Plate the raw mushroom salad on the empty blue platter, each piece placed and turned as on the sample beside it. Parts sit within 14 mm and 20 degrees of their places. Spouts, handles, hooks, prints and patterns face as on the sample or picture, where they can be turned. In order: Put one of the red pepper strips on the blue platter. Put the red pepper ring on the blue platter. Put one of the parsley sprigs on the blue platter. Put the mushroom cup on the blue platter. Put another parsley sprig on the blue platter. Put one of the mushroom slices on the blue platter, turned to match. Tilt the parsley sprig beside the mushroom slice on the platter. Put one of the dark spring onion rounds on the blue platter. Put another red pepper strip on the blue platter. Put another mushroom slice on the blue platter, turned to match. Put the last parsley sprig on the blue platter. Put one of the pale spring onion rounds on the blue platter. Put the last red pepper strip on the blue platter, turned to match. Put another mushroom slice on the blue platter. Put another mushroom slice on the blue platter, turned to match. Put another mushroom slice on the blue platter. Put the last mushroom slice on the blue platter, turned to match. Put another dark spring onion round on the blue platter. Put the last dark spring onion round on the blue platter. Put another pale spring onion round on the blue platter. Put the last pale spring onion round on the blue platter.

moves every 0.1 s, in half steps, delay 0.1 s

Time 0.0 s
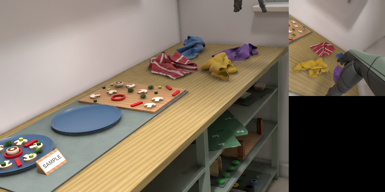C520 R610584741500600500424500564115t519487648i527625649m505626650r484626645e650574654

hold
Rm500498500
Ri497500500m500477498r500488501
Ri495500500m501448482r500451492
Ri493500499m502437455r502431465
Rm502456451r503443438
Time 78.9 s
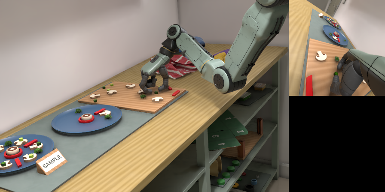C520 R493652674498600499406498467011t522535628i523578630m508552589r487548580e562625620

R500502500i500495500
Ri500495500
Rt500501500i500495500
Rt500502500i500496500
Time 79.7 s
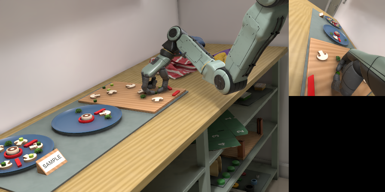C520 R494653674498600500406498467002t522539629i524569630m508552589r487548580e563625620

R500492500t501503499i501497499
R498482498m500500496r500500496
R491468493m500500496r500500497
R480460482r500501497
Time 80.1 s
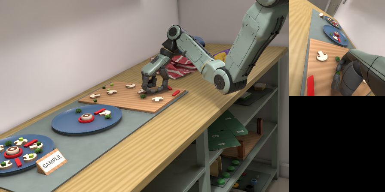C520 R494651674498600500406498467001t522540628i525568630m508552585r487548576e563625620

R461464464
R445476450
R435488443
R431496441
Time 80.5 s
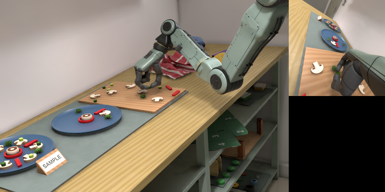C520 R486644667498600500406498467001t523540628i525568630m508552582r487549573e558624619

R432500439
R432500439
R434500439
R434500439
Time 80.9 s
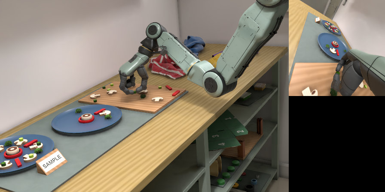C520 R470644654498600500406498467001t523540628i525568630m508552582r487549573e551624613

R432498439
R431500441
R435506443
R443514448
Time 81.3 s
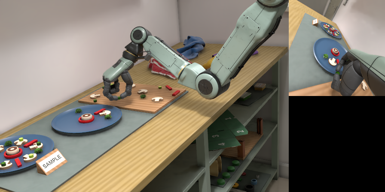C520 R455644641499600500406498467001t523540628i525568630m508552582r487549573e544623608

R458524462
R472532475t500503499
R487530489i500497499m500500499
R498520498i500498499r500501499
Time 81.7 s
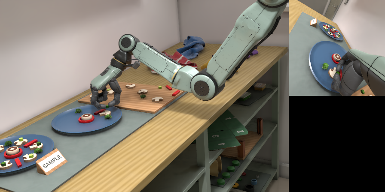C520 R445648632499600500406498467001t523540628i525568630m508552582r487549573e540623604

R502510500
hold
Rr500499501
Rt500502500m500500501
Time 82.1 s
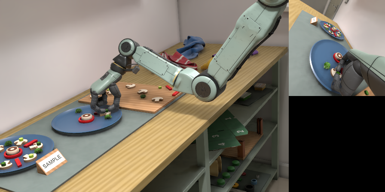C520 R445651631498600500406498467001t522540628i525568630m508552581r487550572e541623603

hold
hold
R500500500t500501500i500499500
R500502500t500500499i500499500m500500499
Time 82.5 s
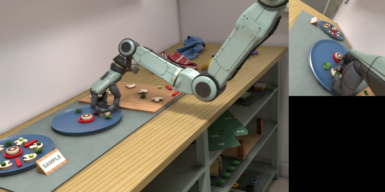C520 R445651631498600500406498467001t522540629i525568630m508552582r487549573e541623603

Ri500501500
Rt500499500
R500498500t500499500i500502500
R500494500t500498500
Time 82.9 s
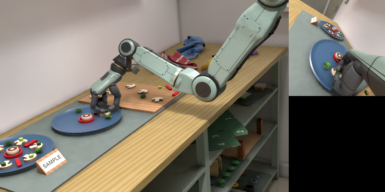C520 R445652631498600500406498467002t522539628i525569631m508552581r487549573e541623603

R500486500t500495500i499505500m500500501
R502480502t501492502i499509500m500500504r500499503
R515470514t500495500m500500506r500499505
R531462527t500499500m500500506r500500505
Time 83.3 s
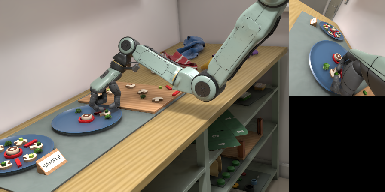C520 R445649632498600500406498467010t522534629i524575631m508552583r487549574e541623603

R552470545
R568484561500502500500m500500502r500500502
R580496570
R581500572
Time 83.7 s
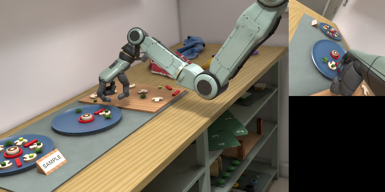C520 R456643641497600500405497468013t522533629i524579631m508552589r487549579e545624608

R581500572
R583500572498502498500
R583502572
R581502572
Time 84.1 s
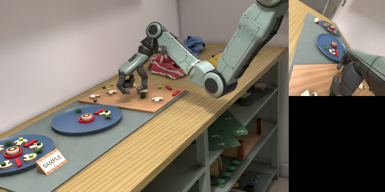C520 R474643657497600499405497469013t522533629i524579631m508552589r487548579e554625614

R581500572
R581500572502502498500
R580502570
R576504568
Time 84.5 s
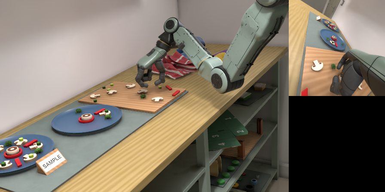C520 R492643673497600500405497469013t522533629i524579631m508552589r487548579e561624621

R563516556
R546528541500502498500
R526530523
R511522509
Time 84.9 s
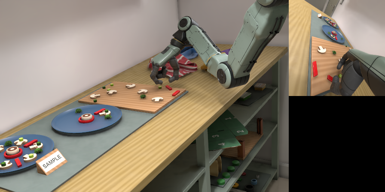C520 R506646685497600499405497470013t522533629i524579631m508552589r487548579e567622626

R504512502
hold
hold
hold
R500512500t500502500i500498500
